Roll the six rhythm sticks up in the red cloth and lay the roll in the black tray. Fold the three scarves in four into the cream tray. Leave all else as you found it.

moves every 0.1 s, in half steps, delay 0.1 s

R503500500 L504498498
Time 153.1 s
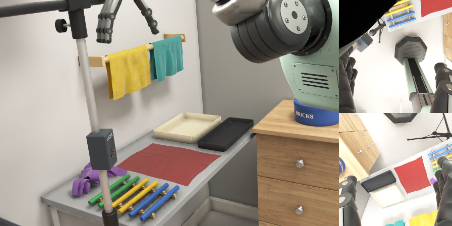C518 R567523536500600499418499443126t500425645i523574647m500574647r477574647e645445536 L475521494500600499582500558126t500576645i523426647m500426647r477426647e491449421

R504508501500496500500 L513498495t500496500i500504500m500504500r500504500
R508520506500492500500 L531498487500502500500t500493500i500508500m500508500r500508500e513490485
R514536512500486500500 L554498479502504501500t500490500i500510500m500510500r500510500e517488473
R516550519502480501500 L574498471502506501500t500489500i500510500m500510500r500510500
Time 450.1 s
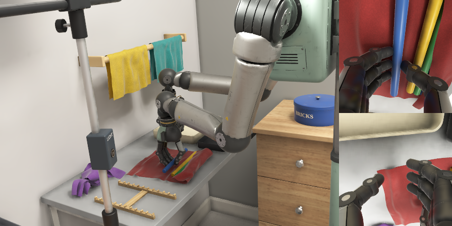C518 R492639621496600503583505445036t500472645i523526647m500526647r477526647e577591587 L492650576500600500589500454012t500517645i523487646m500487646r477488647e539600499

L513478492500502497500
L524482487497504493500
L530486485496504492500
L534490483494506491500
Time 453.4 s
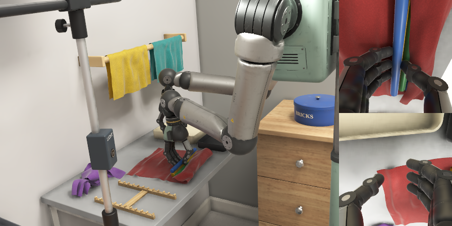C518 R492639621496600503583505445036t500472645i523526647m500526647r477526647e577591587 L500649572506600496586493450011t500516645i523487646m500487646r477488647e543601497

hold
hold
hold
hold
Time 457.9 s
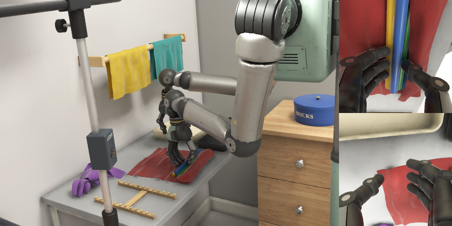C518 R492639621496600503583505445036t500472645i523526647m500526647r477526647e577591587 L503648569506600496586493450018t500519645i523483647m500483646r477482647e545602494

L498484499
L497482500
L494476501
L489472502
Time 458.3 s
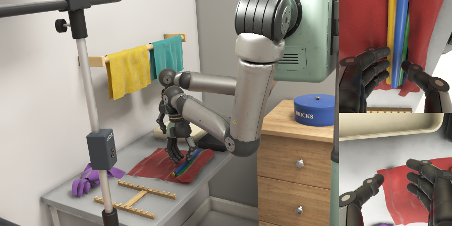C518 R492639621496600503583505445036t500472645i523526647m500526647r477526647e577591587 L502644569506600496587493450018t500519645i523483647m500483646r477482647e544601495

L478470499
L468474500502500501500
L452486498503500502500
L442496496502498504500
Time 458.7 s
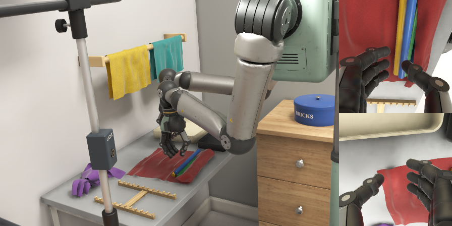C518 R492639621496600503583505445036t500472645i523526647m500526647r477526647e577591587 L496639570505600497586494450018t500519645i523483647m500483646r477482647e542601497

L436498497503498507500
L435498496503498507500
L435496496504498505500
L437496495504500505500
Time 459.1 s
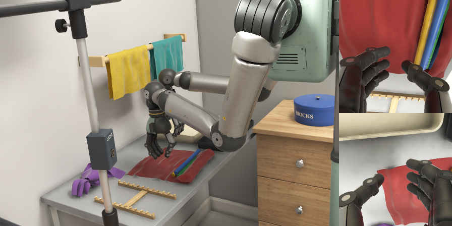C518 R492639621496600503583505445036t500472645i523526647m500526647r477526647e577591587 L480639569501600500587499452018t500519645i523483647m500483646r477482647e534598500

L437498495504500505500
L439498496504498505500
L448498498502498504500
L467498499502500504500
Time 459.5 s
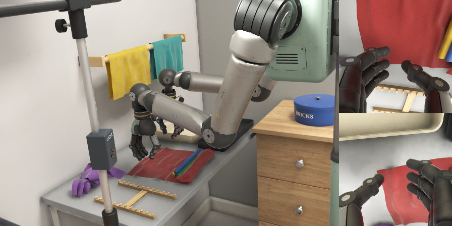C518 R492639621496600503583505445036t500472645i523526647m500526647r477526647e577591587 L468639569499600502588502452018t500519645i523483647m500483646r477482647e530596502

L482498497
L497498498
hold
L503498500
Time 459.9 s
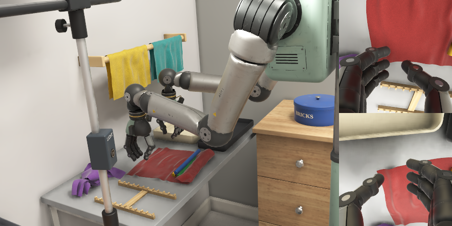C518 R492639621496600503583505445036t500472645i523526647m500526647r477526647e577591587 L464639569497600502588503452018t500519645i523483647m500483646r477482647e527595502

L501498498499498502500t500501500i500499500m500499500r500499500
R500500497500506500500 L500498500500492500500t500505500i500495500m500495500r500496500
R495500497500514500500 L499500502500484500500t500508500i500492500m500492500r500492500
R492500494500522500500 L496502502500476500500t500508500
